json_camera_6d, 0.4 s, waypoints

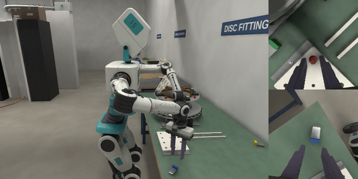R 226 340 885, 0 96 28, -77 -17 61, 41. L 302 290 1214, 1 96 28, 83 15 -54, 32. Base. Camera 665, -1 -96 -28
{"right": {"position": [0.226, 0.340, 0.885], "rotation": [-0.634, 0.220, -0.742, -0.774, -0.175, 0.609], "gripper": 0.041}, "left": {"position": [0.302, 0.290, 1.214], "rotation": [0.563, -0.237, 0.792, 0.826, 0.154, -0.542], "gripper": 0.032}, "base": [0.000, 0.000, 0.000]}

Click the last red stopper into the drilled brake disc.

{"right": {"position": [0.226, 0.340, 0.885], "rotation": [-0.634, 0.221, -0.742, -0.774, -0.175, 0.609], "gripper": 0.041}, "left": {"position": [0.302, 0.297, 1.216], "rotation": [0.563, -0.236, 0.792, 0.827, 0.153, -0.542], "gripper": 0.000}, "base": [0.000, 0.000, 0.000]}
